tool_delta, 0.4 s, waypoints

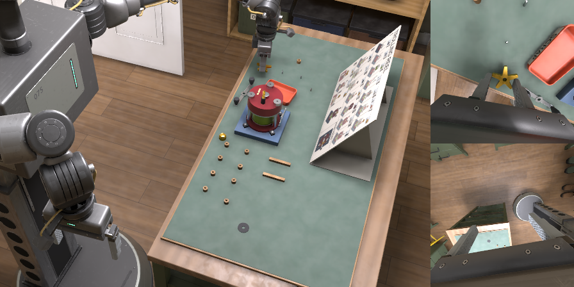R -232 960 570, 0 100 0, -96 0 27, 110. L 192 1359 1555, 0 100 0, -13 0 -99, 46. Base. Camera 1418, 1 76 65, 100 -2 0

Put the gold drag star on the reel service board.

R500501501500500500500 L501494534500500501491 B500500500
